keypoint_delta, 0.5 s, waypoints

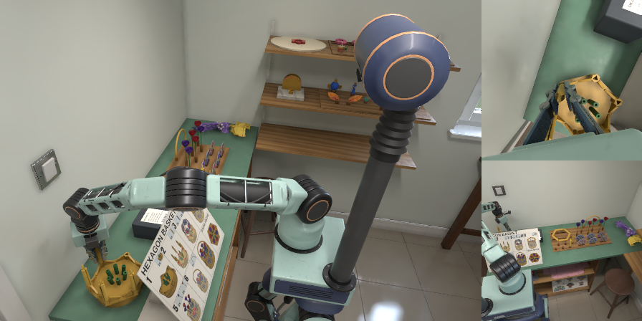R -428 874 694, -8 98 17, 90 0 44, 14. Base. Camera 970, 3 55 83, 100 -6 0

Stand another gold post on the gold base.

R500500501486500491514500505 B500500500
